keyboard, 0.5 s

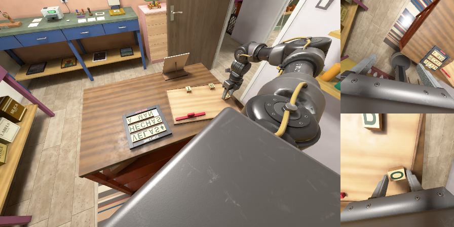R 373 587 608, 1 100 0, 89 0 45, 49. L -549 176 166, 0 100 1, 73 0 69, 110. Base. Head -43 53. Camera 1490, -1 79 61, 100 1 0

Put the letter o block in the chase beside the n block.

R> f5 x13
